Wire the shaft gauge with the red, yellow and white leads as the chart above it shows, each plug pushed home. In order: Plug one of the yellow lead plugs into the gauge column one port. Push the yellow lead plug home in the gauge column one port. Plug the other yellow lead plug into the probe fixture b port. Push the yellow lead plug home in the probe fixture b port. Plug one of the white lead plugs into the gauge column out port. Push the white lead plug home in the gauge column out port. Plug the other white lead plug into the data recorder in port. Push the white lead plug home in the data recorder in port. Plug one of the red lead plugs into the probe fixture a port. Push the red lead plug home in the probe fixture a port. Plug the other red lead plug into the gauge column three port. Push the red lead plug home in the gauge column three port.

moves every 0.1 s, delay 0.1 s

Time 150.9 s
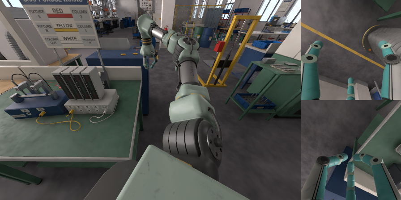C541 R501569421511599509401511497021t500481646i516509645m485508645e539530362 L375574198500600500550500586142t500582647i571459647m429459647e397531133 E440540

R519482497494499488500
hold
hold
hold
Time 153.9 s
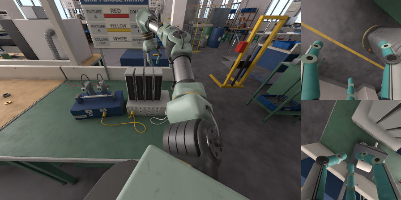C541 R507563420524597502403524495026t500479646i518511646m482510646e530524361 L375574198500600500550500586142t500582647i571459647m429459647e397531132 E440540

B568537502
B569537502
B568536502
B568536501
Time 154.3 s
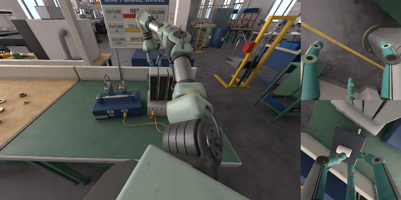C541 R508563420524597502403524495026t500479646i518511646m482510646e530524362 L375574198500600500550500586142t500582647i571459647m429459647e397531133 E440540

B567536502
B567536502
B566535502
B565534501
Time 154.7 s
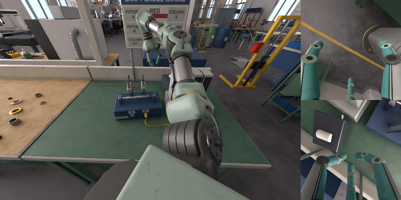C541 R508563420524597502403524495026t500479646i518511646m482510646e530524361 L375574198500600500550500586142t500582647i571459647m429459647e397531132 E440540

B563533501
B561533501
B558532502
B556530502
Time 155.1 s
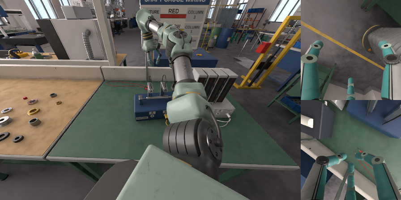C541 R508563420524597502403524495026t500479646i518511646m482510646e530524361 L375574198500600500550500586142t500582647i571459647m429459647e397531132 E440540

B554528501
B551527501
B548526501
B545524501
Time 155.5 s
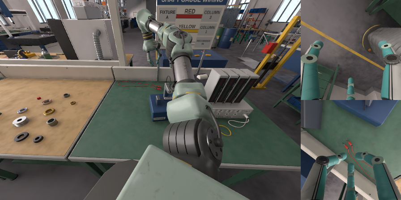C541 R508563420524597502403524495026t500479646i518511646m482510646e530524361 L376574198500600500550500586142t500582647i571459647m429459647e397531132 E440540

B542522501
B538520501
B534519501
B531517501
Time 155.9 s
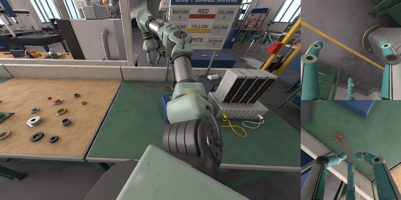C541 R508563420524597502403524495026t500479646i518511646m482510646e531524361 L376574198500600500550500586142t500582647i571459647m429459647e398531132 E440540

B527514501
B523512501
B518510500
B515508500
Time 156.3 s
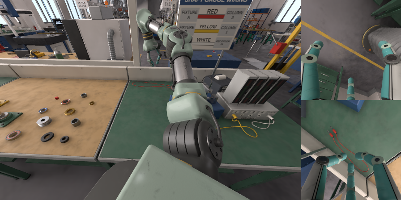C541 R508563420524597502403524495026t500479646i518511646m482510646e530524362 L376574198500600500550500586142t500582647i571459647m429459647e397531133 E440540

B510505500
B506503500
hold
hold
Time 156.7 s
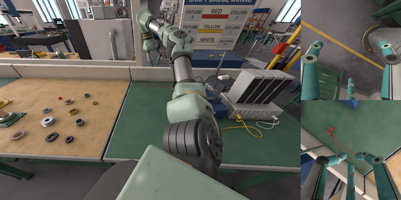C541 R508563420524597502403524495026t500479646i518511646m482510646e531524361 L376574198500600500550500586142t500582647i571459647m429459647e398531132 E440540

hold
hold
hold
R508509498500499494500
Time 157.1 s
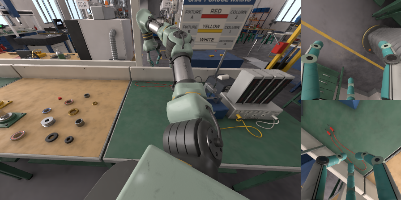C541 R508563420524597502403524495026t500479646i518511646m482510646e530524361 L375574198500600500550500586142t500582647i571459647m429459647e397531133 E440540

R518521499501498488500
R532538502502497479500
R542550507502496474500
R548558512502497472500
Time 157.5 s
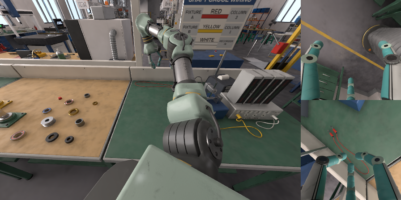C541 R512568421533594503406533494026t500479646i518511646m482510646e532527362 L375574198500600500550500586142t500582647i571459647m429459647e397531133 E440540

R551562516502498473500
R551563516502501476500e502544509
R552563515502504478500
R549559510502506481500
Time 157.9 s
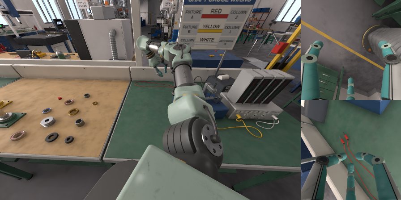C541 R526586425558581505419558492026t500479646i518511646m482510646e535538365 L375574198500600500550500586142t500582647i571459647m429459647e397531133 E440540

R544552506501508483500
R536542501501507486500
R528531499501506489500
R517519497
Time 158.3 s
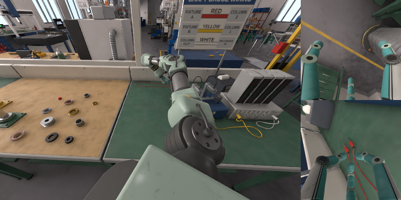C541 R539601428571570502430571498026t500479646i518511646m482510646e533549366 L375574198500600500550500586142t500582647i571459647m429459647e397531132 E440540

hold
R504502498
hold
hold
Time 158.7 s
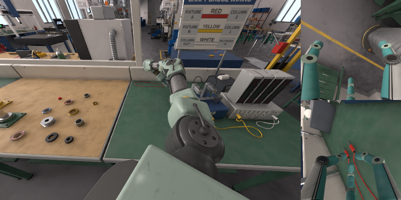C541 R545608427577564499436577501026t500479646i518511646m482510646e532553367 L375574198500600500550500586142t500582647i571459647m429459647e397531132 E440540

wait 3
R500498498
hold
R500498497
hold
hold
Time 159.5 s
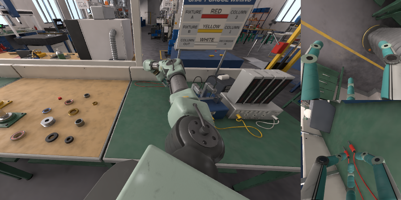C541 R545608427577564499436577501026t500479646i518511646m482510646e532553367 L375574198500600500550500586142t500582647i571459647m429459647e397531133 E440540

hold
hold
R501498499
R501498499500501500500
hold
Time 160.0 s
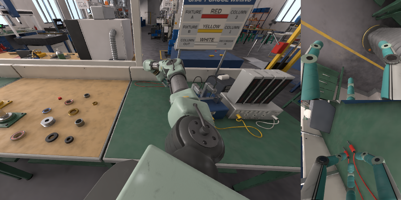C541 R545608427577564499436577501026t500479646i518511646m482510646e532553367 L375574198500600500550500586142t500582647i571459647m429459647e397531133 E440540

hold
R501498499
hold
hold
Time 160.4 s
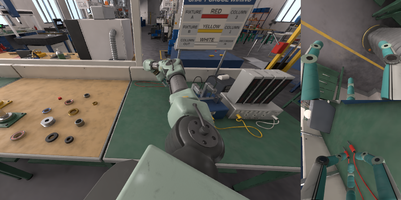C541 R545608427577564499436577501026t500479646i518511646m482510646e531553367 L375574198500600500550500586142t500582647i571459647m429459647e397531132 E440540

hold
R507500498
R514502498
R524506497
R531510498e521510498 Le499499502
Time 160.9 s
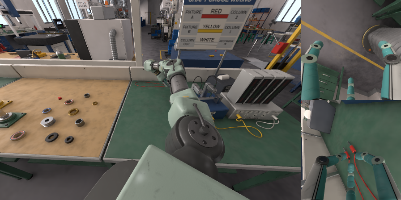C541 R547608427577564499436577501026t500479646i518511646m482510646e532553367 L375574198500600500550500586142t500582647i571459647m429459647e397531133 E440540

R533513498e521512499
R531516498e517513497
R524516498e511512499
R516516498
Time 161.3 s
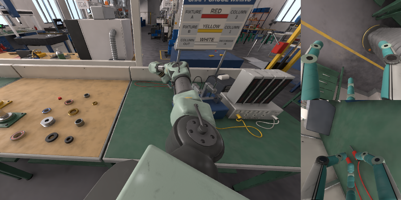C541 R555612427577564498436577501026t500479646i518511646m482510646e539556366 L375574198500600500550500586142t500582647i571459647m429459647e397531132 E440540

R509515498
R505513498500500500500
R502509499
R500506499t500503500i497498500m503498500
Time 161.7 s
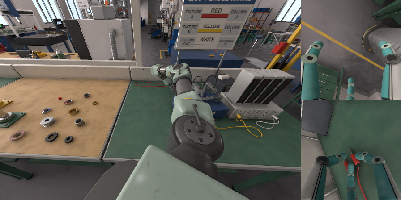C541 R560617427577564498436577501026t500479646i518511646m482510646e541558366 L375574198500600500550500586142t500582647i571459647m429459647e397531133 E440540

R499503499t500510500i491495500m504498500
R499502498m504498500
R499501498t500505500i496498500m504498500
R499501498t500500499i498499499m502500500
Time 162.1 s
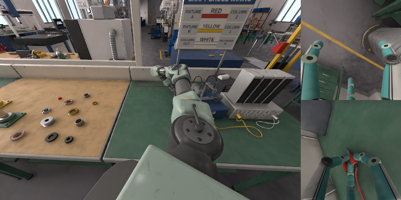C541 R559619427577564498436577501015t500486646i514507647m485508647e540559366 L375574198500600500550500586142t500582647i571459647m429459647e397531133 E440540

Rt500502498i494498496m507498497
Rt500504497i491496495m509497495
hold
hold
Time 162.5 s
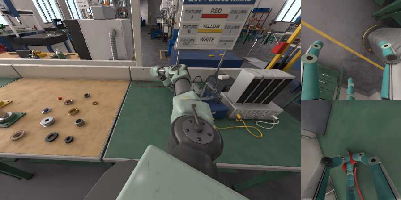C541 R559620427577564498436577501011t500489645i513505646m486505646e539559366 L375574198500600500550500586142t500582647i571459647m429459647e397531133 E440540

hold
Ri491498496
R500495499
R500491499t500501500
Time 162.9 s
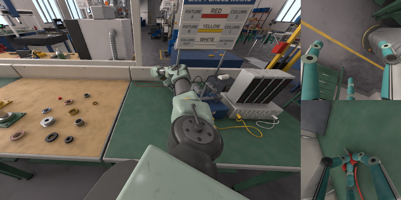C541 R559620427577564498436577501010t500490644i513505646m486505645e539559366 L375574198500600500550500586142t500582647i571459647m429459647e397531133 E440540

R500484499
R500478498
R501480498i491499496m507499497
hold
